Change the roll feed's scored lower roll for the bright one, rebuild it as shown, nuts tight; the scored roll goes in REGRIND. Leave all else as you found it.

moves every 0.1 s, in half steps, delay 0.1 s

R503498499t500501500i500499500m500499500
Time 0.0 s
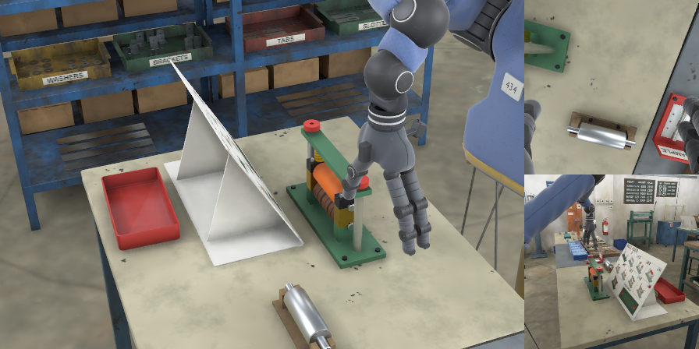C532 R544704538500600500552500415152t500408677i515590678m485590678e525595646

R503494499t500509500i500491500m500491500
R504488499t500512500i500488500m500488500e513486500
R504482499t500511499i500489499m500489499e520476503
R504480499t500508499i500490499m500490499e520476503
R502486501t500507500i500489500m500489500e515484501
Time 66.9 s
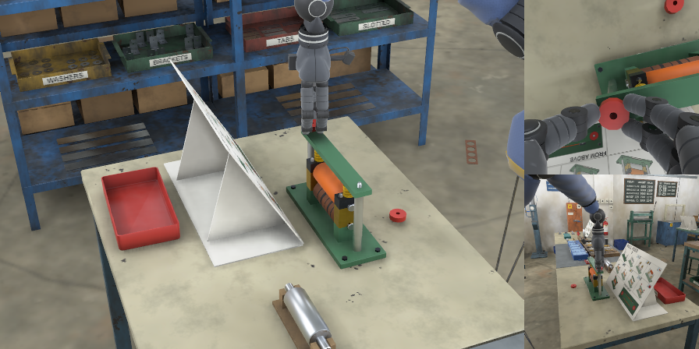C532 R519710634499600500521501402024t500476676i515522677m485522677e544600739

R509496498502408500500
R509496498500406498500
R509496498502404498500
R509496498502404500500t500529487i500482493m500480492e504492499
R509496498502406500500e506490499
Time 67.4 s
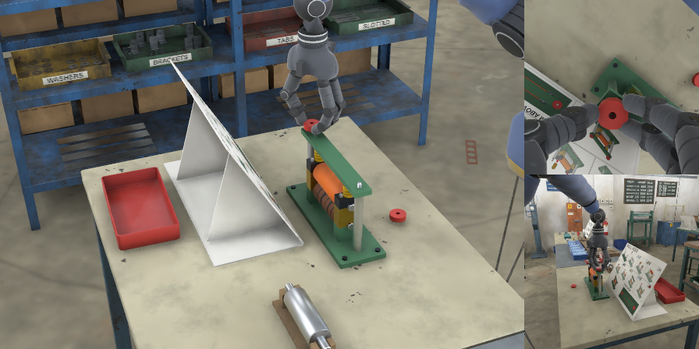C532 R518709634499600500593501463024t500475676i515521677m485521677e545599739

R511496498502406500500e506492499
R510496500500404500500e508492500
R510496500500404498500e506494501
R510496500502404498500e502494498
R508496500502404500500e504494499
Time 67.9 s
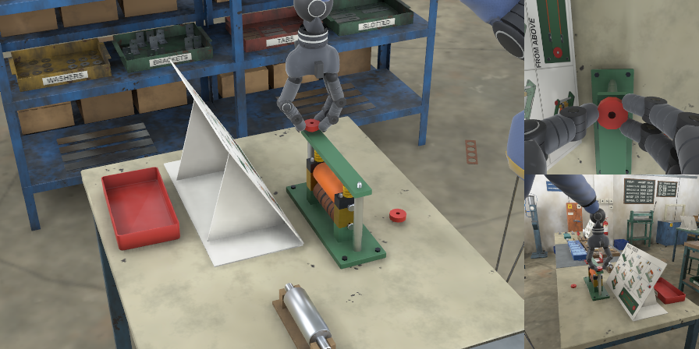C532 R518709634499600500591501542024t500475676i515521677m485521677e547596738

R510496500502404500500e506492499
R510496500502406500500e506492499
R508498500502406500500e506492499
R508496502500404500500e508492500
R508496502502404498500t500530486m500481493e506492499
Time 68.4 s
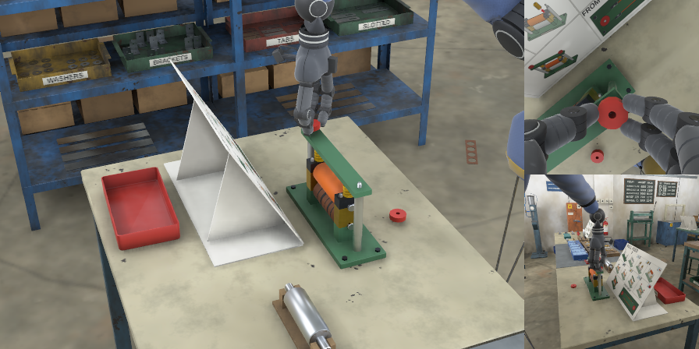C532 R519709634498600500523500597024t500475676i515521677m485521677e550592737

R508498502502406498500e505492497
R508496502502406500500e507490497
R508496502502406500500e507490497
R506498501502406500500e497504503
R506496501500410500500
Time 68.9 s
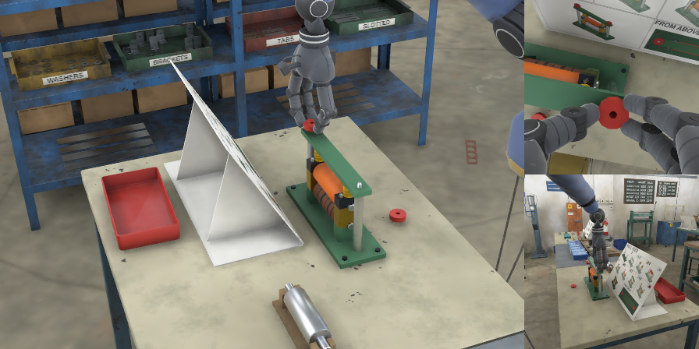C532 R519709634498600501438498579024t500476675i515522677m485522678e551589735

R506496501500412498500
R506498501502410498500e505492495
R506496501502408500500
R504496501500434500500t500528487i500479492m500479491
R504498501500472500500
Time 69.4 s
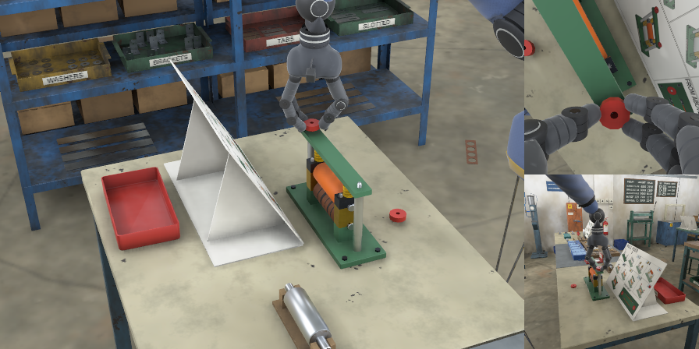C532 R519709634499600500401499512024t500477675i515523677m485523678e553588735

hold
hold
R504496499t500518493i500486495m500485495
R504494499t500504499i500496499m500496499e488514508
Rt500499500i500501500m500501500
R502494500500506500500t500498500i500502500m500502500
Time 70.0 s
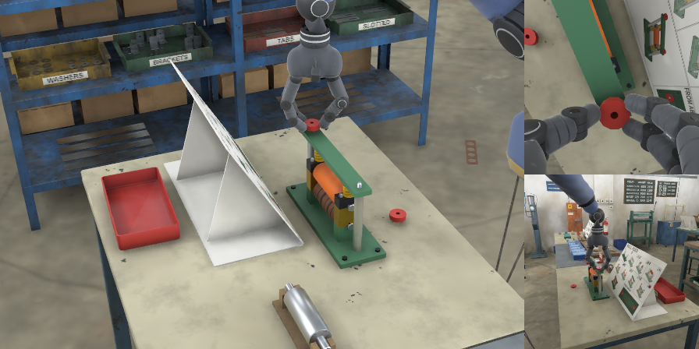C532 R519709634499600500400498509026t500476676i515524678m485524678e552589735

R504494499500540500500t500497500i500503500m500503500
R504494499498576500500t500495500i500505500m500505500
R502498500498592500500t500494500i500506500m500506500e488518508
R502498500500594500500i500505500
R502498498500594500500t500497501i500502500m500502500
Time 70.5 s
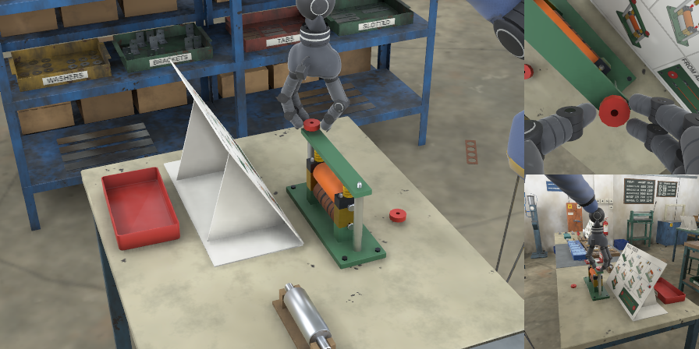C532 R519709634499600501427499568040t500469676i515531678m485531678e550592737

R502498498498594500500e490518508
R502498498498594500500
R504496499500594500500
R502498498500594500500e489514504
R502498498500594500500
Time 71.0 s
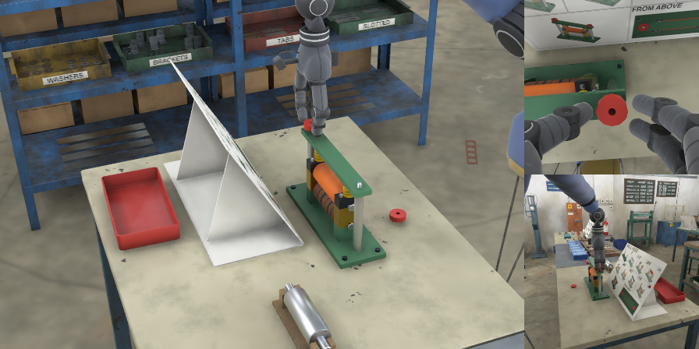C532 R519709634499600500508500600042t500467677i515532678m485532678e547595738

R502498500500594500500e490516506
R502498500500594502500
R502498498500594502500e490514506
R504498499498594500500
R504496499498594500500e490514506
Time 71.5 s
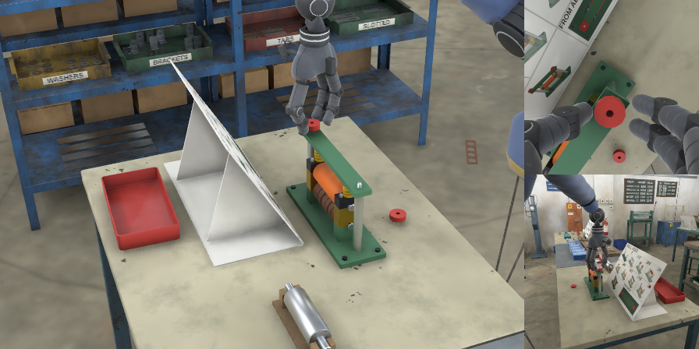C532 R519709634499600500583501555042t500467677i515532678m485532678e545599739

R502498498500594500500
R502498498500594500500e491514502
R502498500498594500500
R504496501498594500500e492516506
R504498499500594500500
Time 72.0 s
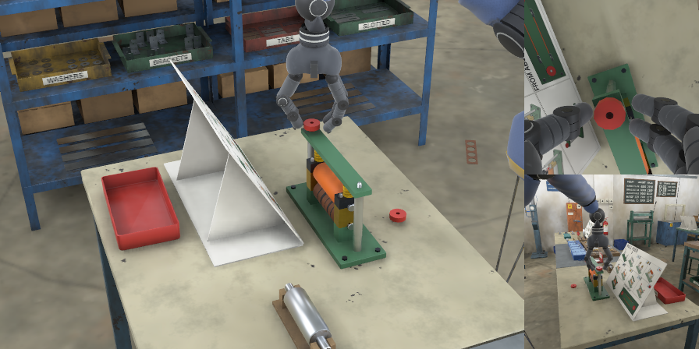C532 R519709634499600500595501469042t500467677i515532678m485532678e543602740

R502498498500594500500e491512502
R502498498498594500500
R502496498498594500500e492514506
R502498500500594500500
R502498498500594500500e493512503
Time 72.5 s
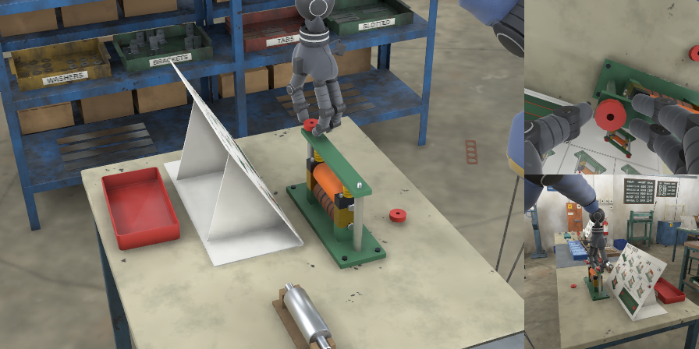C532 R519709634499600500542501409042t500467677i515532678m485532678e541605740

R502498498500594500500
R504496499500594500500e495512505
R504498499498594500500
R502498500498594502500e494514507
R502498500500594500500
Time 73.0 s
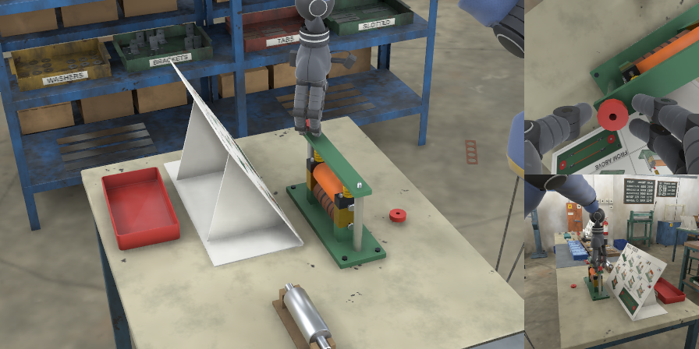C532 R519709634499600500455500411042t500467677i515532678m485532678e540607741

R504496499500594500500e493512505
R502498498498590500500
R502498498498562500500e497510505
R502498500500524500500
R504496499
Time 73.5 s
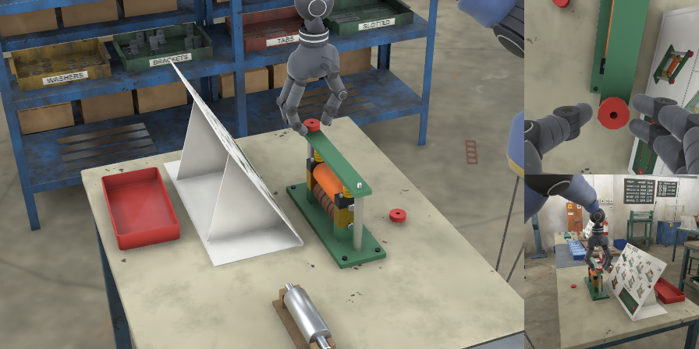C532 R519709634499600500407499463042t500467677i515532678m485532678e539608741

hold
Rt500503500i500498500m500497500
R502498498t500511500i500490500m500489500
Rt500512500i500488500m500488500e506492501
Rt500506500i500490500m500495500
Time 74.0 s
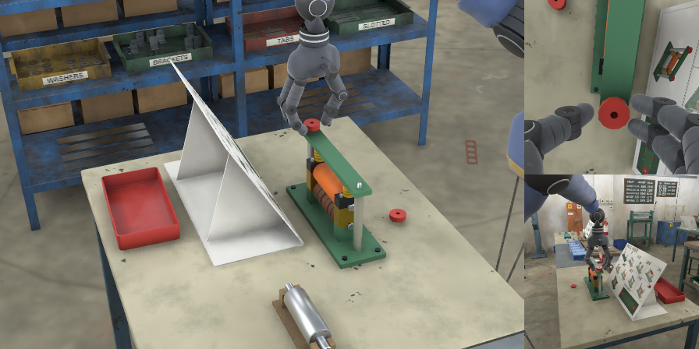C532 R519709634499600500407500463028t500475677i515525678m485525679e539607741

Ri500499500
Rt500511496i500494497m500491497
Rt500522491i500485494m500482494
Rt500531485i500477491m500475490
R502496498500498500500i500477491m500475490
R502496498500470500500t500530485e510484500
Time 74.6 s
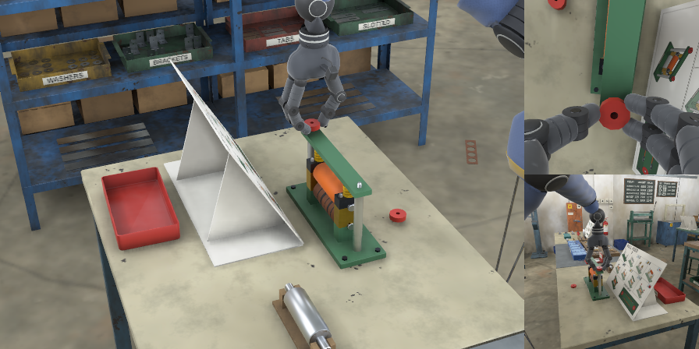C532 R519710634499600501407500462024t500477676i515523678m485523678e540607741

R502496498500434500500
R505496497502412502500e508486500
R503494497502406500500
R505494497502406500500e506492499
R505496497500406500500
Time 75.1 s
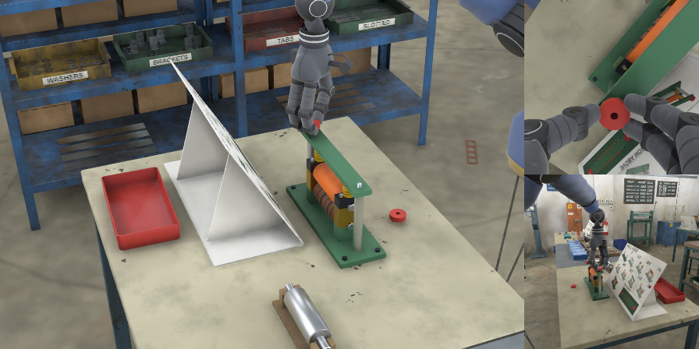C532 R519710635499600501460500408024t500477676i515523677m485523678e543602740

R505496495500404500500e506492499
R507494495502404500500
R507494495502404500500e505490497
R507496495502406498500
R509496496502408500500e495508503
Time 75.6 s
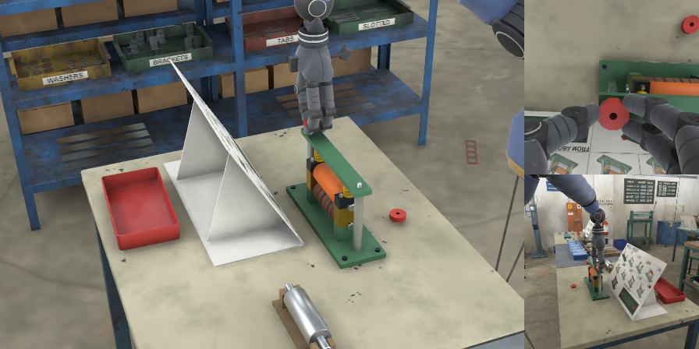C532 R518709634499600501554501416024t500475676i515521677m485522678e544599739

R509494498502408500500e495510503
R509494498502406500500e502500500
R509496498502404500500e504492499
R511496498502404498500e504492499
R511494498502404498500i500481492m500478491e504494499
